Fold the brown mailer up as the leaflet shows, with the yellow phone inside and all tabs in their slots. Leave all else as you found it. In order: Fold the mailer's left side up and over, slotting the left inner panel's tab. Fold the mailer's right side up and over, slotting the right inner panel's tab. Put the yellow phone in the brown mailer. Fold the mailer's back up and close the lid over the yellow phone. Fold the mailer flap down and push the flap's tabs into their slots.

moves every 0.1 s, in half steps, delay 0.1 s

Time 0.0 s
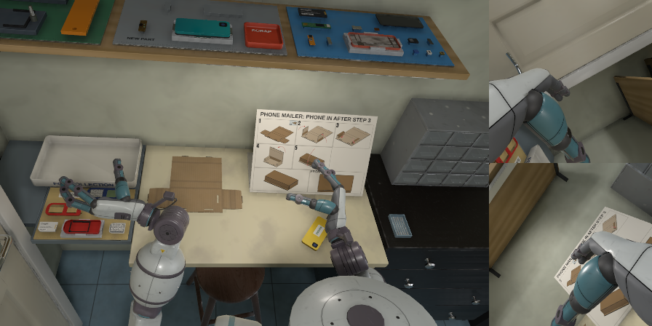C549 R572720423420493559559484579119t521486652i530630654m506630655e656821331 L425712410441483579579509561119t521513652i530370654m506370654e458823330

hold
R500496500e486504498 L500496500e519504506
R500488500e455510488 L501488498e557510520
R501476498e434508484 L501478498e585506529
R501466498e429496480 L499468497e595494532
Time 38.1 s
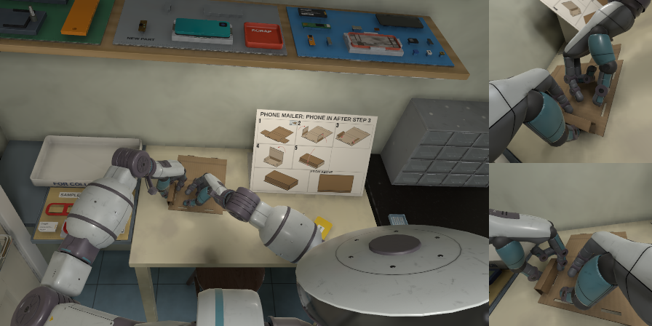C549 R485775442429570500501501600013t524534653i524580653m509554591e624763363 L472775447503600503427504432014t520466653i523418654m509446588e416737324

R499472485490504498500 Lt504493499i500503499m500500498
R492458471485502501500t499498500m500500502e492488514 Lt503491499i500506499m500500496
R479454460483500500500i499501500 Lt502490498i501507498m500500496
R467460459481498499500 Lt501492498m500500496
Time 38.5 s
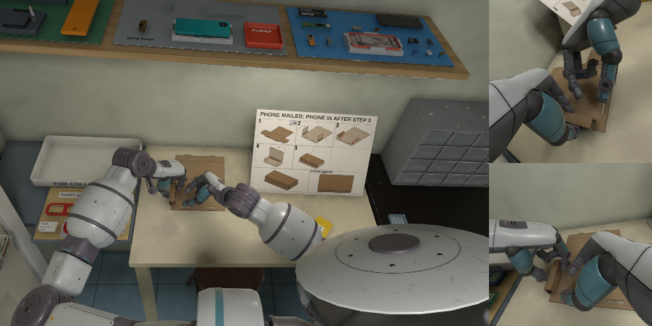C549 R485769438429570496504509600019t522531653i523586654m509554592e623762364 L473775447503600503427504432011t522464653i523419654m509446585e416737324

R456474470485498501500 Lt501495499i501505499m500500496
R455488484489500500500 Li500503500m500499497
R460502493
R470508499 Lt500497500i500502500m500499500
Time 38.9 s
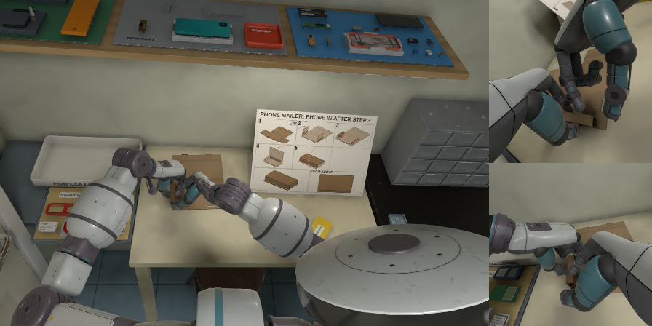C549 R476764432429569489503519598020t522530653i522586654m509554593e615761366 L473775447503600503427504432010t522463653i523420654m509445580e416737324

R484514502e490498505 Lt500499500i500501500m500500502
R493514502e499498502 Lm500500503
R498512499 Lt500500499i499500500m500501504
R498510499 Lm500501504
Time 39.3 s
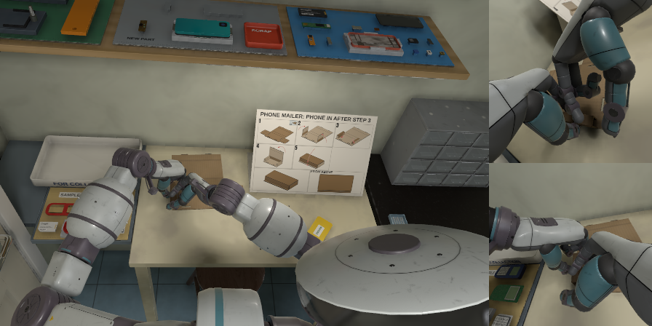C549 R473767432429570489503519598020t522530653i522586654m509554593e611760367 L473775447503600503427504432011t522464653i523419655m509445582e416738324

R502510501 Lm500500504
R502510501 Li500499500m500500504
R503510499 Lt500499500i500501500
Ri500501501 Lt500498500i500502500
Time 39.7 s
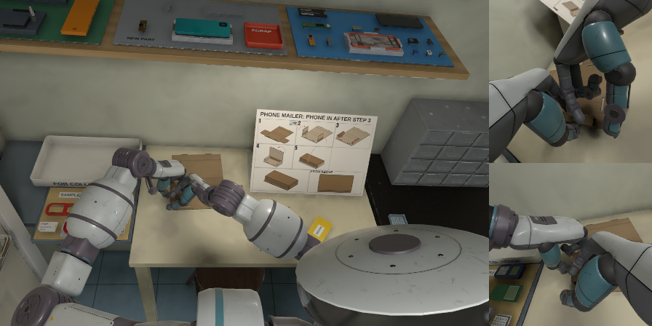C549 R473767432429569489503518598019t522530653i523585654m509554593e611760366 L473775447503600503427504432011t522464652i523419654m509446588e416737324

Ri499501501 Lt500496500i500504499m500500498
Lt500497500i500503499m500500497
R500508500i499502500 Lt500499500i500501500
R502502501
R504498501i498502500 Lt501500500i499500500m500500501
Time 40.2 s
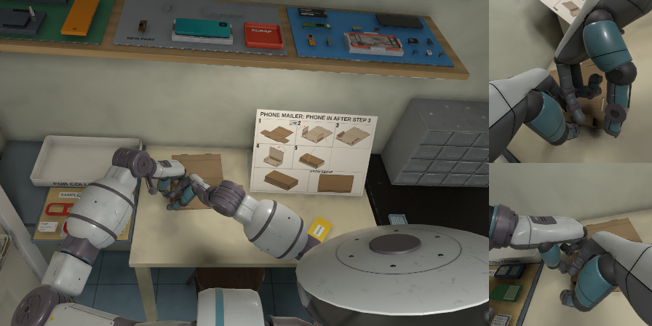C549 R473767432429569490503518598019t522530653i523585655m509554593e612761366 L473775447503600503427504432010t521463653i523419654m509446585e416737324

R508496501i498502500 Lm500500502
R510498502 Lt501501500m500500503
R508506501 Lt500501500i500499500
R504512501i500499500 Lm499500502
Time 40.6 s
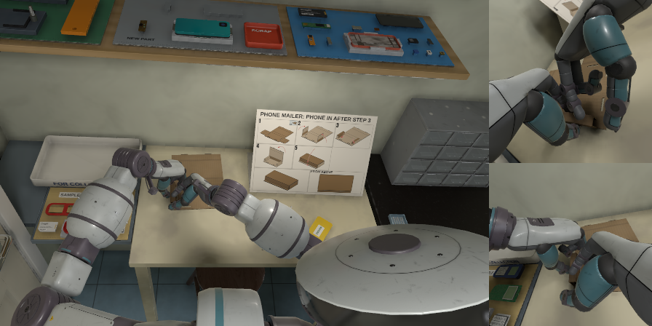C549 R475767432429569489503519598020t522530653i522587655m509554593e613761366 L473775447503600503427504432011t522464653i523419654m509446588e416737324

R502516501 Lm499500502
R503518499 Lt500499500
R504518500 Lt500498500i500502500
R506516500 L502502501t500497500i500503500m500500498
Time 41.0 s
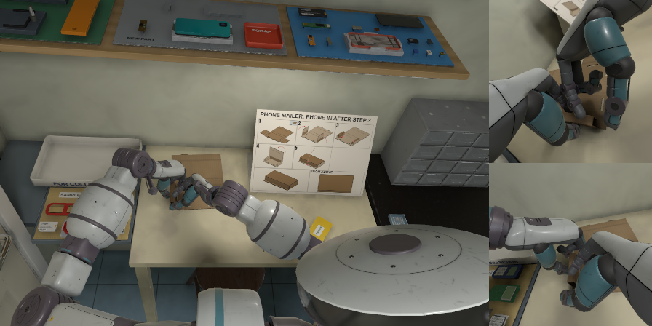C549 R475768433428569490503518598019t522530653i524585655m509554593e613761366 L473775447503600503427504432011t522464653i523419654m508446590e416737324

R509516499i498501500 L504502501i500502500m500499497
R509514499
Ri497504500
Lt500499500m500500501
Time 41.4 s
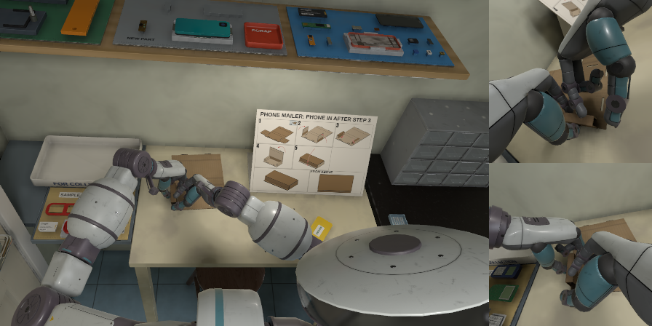C549 R477768432428569490503517598018t522530653i524583654m509554593e615761365 L473775447503600503427504432011t521463653i523420655m508445587e416738324

Ri497505501
Ri497506501 Lm500500502
Ri496507501 L499502502500498500500t500499500i500501500m500500501
R502510501i496507501 L500502500502490501500t500499500i500501500m500500499
R502506501i496508501 L501500498503480499500t500501500i500499500
R502502501 L499500497503476497500
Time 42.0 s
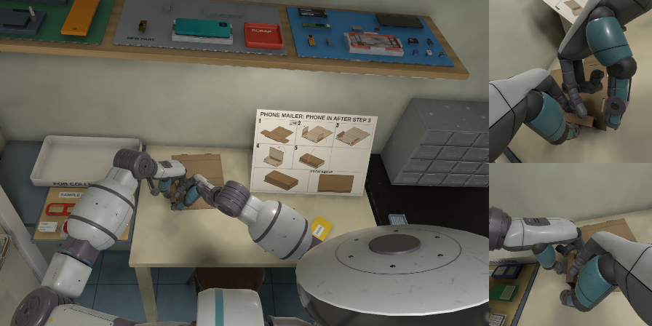C549 R477768432428569490503518598019t522530653i523584654m509554593e615761365 L473775447503600504431505428011t521464654i523419655m508445588e416738323

R504498501496498499500i496508501 L499498497504480495500t501500500i500501500
R507494505498488499500 L499496497507488494500i500501500
R512490507498480499500e528474528 L499494497511496494500t501502500i499498500
R515486506498478499500e531470531 L497494497512500492500t501507500i499493500m500500501
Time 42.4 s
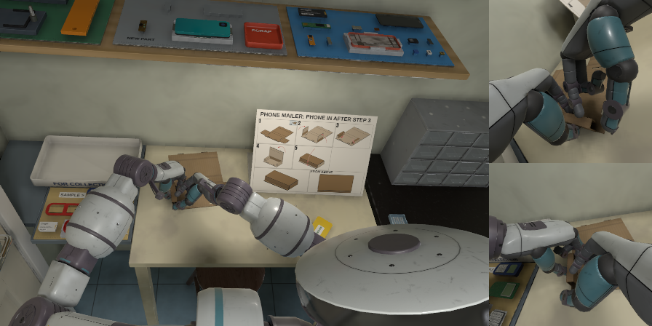C549 R478767433430569485497519598022t522530653i522591656m509554593e616760367 L473774447506599508440510421013t521465654i523419655m508445587e415739319

R520490508500480500500i499497499 L497494497513500490500t501503500i499497500m500500502
R533502515506488500500i501495499 L498492495518500486500t500503500i499497500m500500503
R541516527513496501500i501495499 L497490492524502482500t500503500i500497500m500500503
R534528539516498504500 L495490490527502480500i500498500m500500503
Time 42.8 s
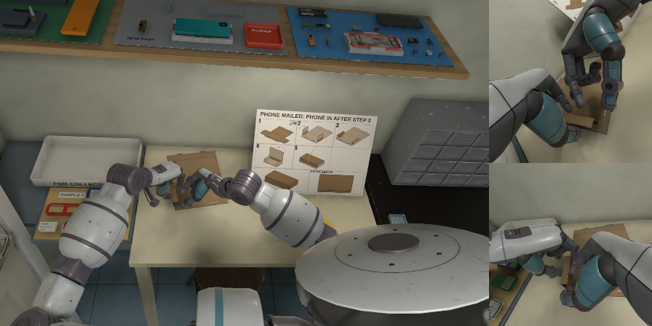C549 R483766435432570479487516598021t522530653i522589655m509554593e623756371 L473772446515597520442525423020t521470654i522413655m508446590e414740312

R523534545517500505500 L495492492527500480500e502518445
R513536539516500502500 L494496493524500482500m500500502
R505532526514500501500 L495498496521500485500
R500526511 L499498497513500490500
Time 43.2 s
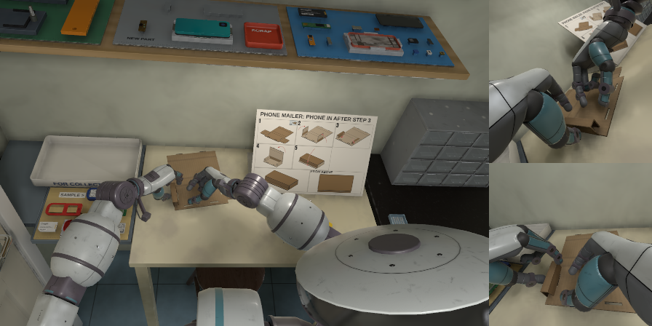C549 R488772444431571487485504599020t522530653i523587655m509554593e628757369 L472770445528589537446546429023t521472654i522412655m508446592e414744301

R501524503
R500520500e502504494 L502500501
R501522498e502502494 L504504501
R501524498e500504494 L504504501
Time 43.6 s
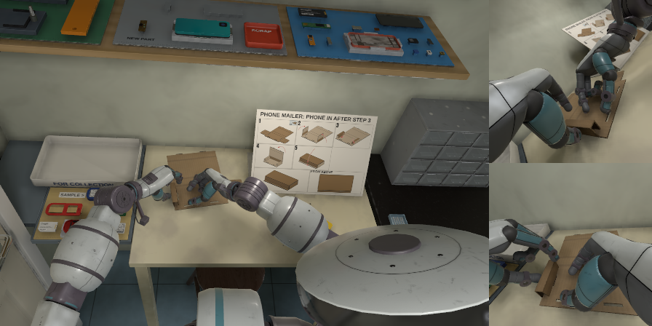C549 R488775445430571489486501599020t522530653i523586654m509554593e628758367 L472769445530587540448550431023t521473654i522412655m508446593e415746298

R499526497e498506495 L504502501
R496526499i498500500e496506499
Re494504500 L503502503
R494524498i497501501 L505502504t501499499
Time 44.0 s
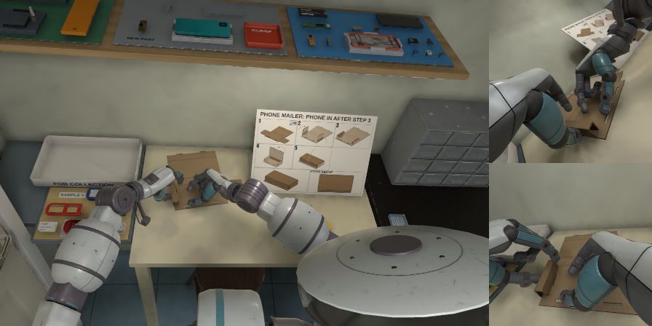C549 R488775445429570490486499599020t522530653i524586654m509554593e628759367 L473770445530587540448550431024t520473654i522412655m508446593e416747298

L507502505
Ri496502501 Lt503498499
L503502503t504497500
Lt504496500
hold
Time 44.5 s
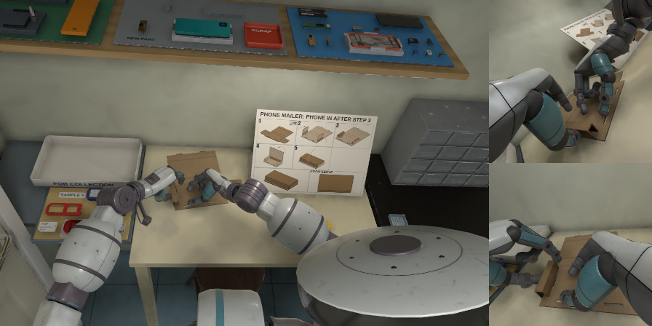C549 R487775445429570491486499599020t521529653i522585655m509554593e628759367 L474770445530587540447550431025t519475653i522412655m508446593e416747299

Ri497503500 Lt505495500
hold
L501502503500496500500t506494500
Ri497503501 L501502503500486500500
L504502501501480498500t506494500
Ri497504501 L504502501501486498500
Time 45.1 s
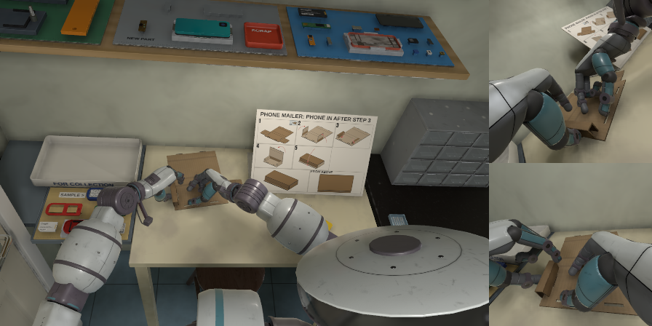C549 R487775445429570491486499599020t521529653i523585654m509554593e628759367 L474770445528587541450550429024t520474653i522412655m508446593e416747298

hold
R496528499 Lt507495500
hold
Ri497505500 Lt508494499
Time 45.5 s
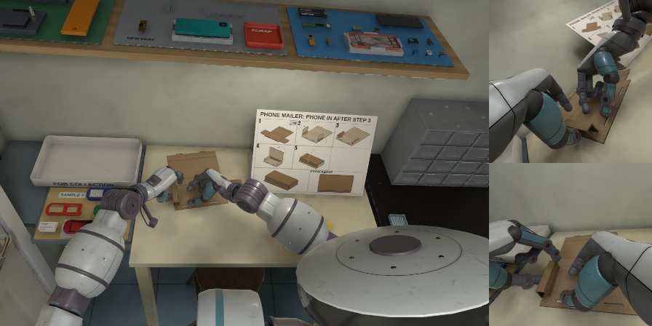C549 R487775445429570491486498599020t521530653i523585654m509554593e628759367 L474770445526587543454550426023t520473653i522412655m508446593e416748296

hold
hold
R499502502500500500500i497505501 L499502502500500500500
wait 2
R497504501i497502500
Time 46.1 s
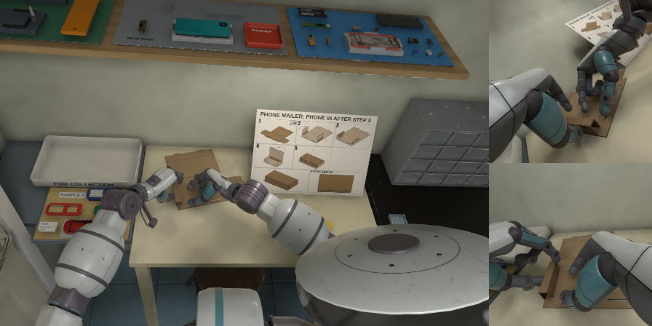C549 R488775445429570492486497599022t521530653i522589655m509554593e628760366 L473770445526587543454550427021t526470653i522412655m508446593e416748296

Lt501498500
R498508499i498500499 L502502501t500499500
R497518497494500498500 L504502501t499500500
R496528494491500496500i498499499 L506502500498498499500t498500500
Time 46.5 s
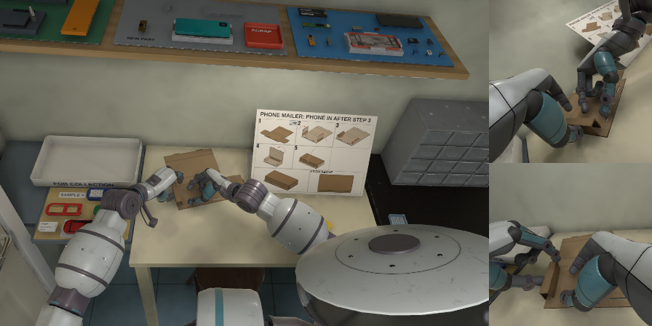C549 R487775445429570492486498599022t521530653i522589655m509554593e628759366 L474770445526587543454550427021t526470653i522412655m508446593e416748296

R497528492i498498500 Lt498500500
Ri498497500 Lt498500500
Ri498495500
R497530497
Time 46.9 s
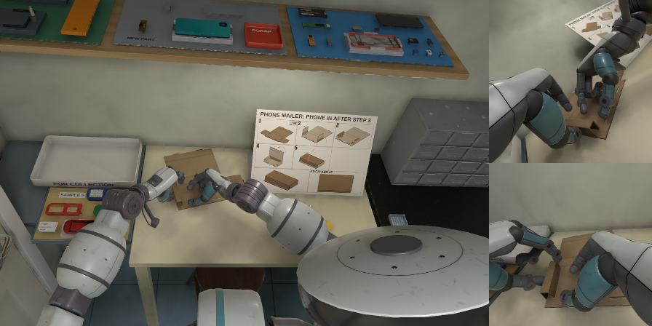C549 R487775445429570491486499599023t522530653i522591655m509554593e627759366 L474769445525587543455550426022t522471653i522412655m508446593e417748296

Ri499493500
Ri499493500 Lt500501500
Ri499492499 L499504504
L498504506
Ri499492499
Ri499491499
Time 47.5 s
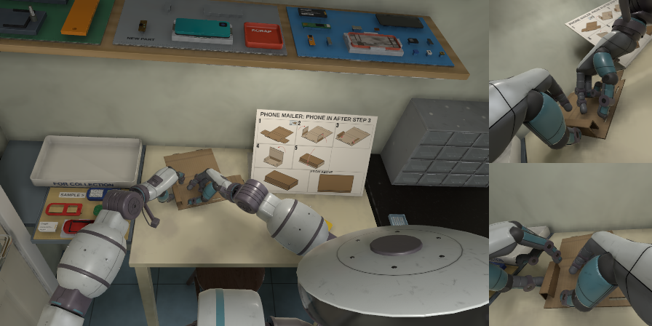C549 R488775445429570492487498599022t522530653i522589655m509554593e628760366 L475770445525587543455550426023t522472653i522412655m508446593e417748296

hold
Ri499491498
R496524494i499490498 L496500500501494498500
R496518494 L493498495503484497500i500501500
R495514492i499489498 L490494492505484498500t500498500i500503500
